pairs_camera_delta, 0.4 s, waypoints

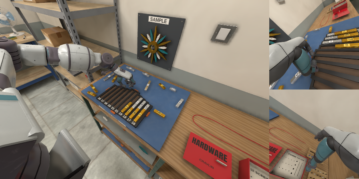R 606 206 217, 0 71 70, 63 -55 56, 119, tips 21 -14 152, 30 130 154, 6 130 155. L -54 -19 799, 12 75 65, -99 5 11, 8, tips 24 -38 133, 26 -79 135, 8 -54 92. Base. Head 39 44. Camera 619, 0 -72 -70

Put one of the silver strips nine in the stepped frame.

R: position x=+0 y=+0 z=+0 | L: position x=+1 y=-68 z=+87 rotation rx=+3.1 ry=-15.3 rz=-14.4 grip=+1 thumb thumb_x=+0 thumb_y=+0 thumb_z=+0 index index_x=+0 index_y=+0 index_z=+0 middle middle_x=+0 middle_y=-1 middle_z=+0 | base forward=+0 left=+0 turn_left=+0.0
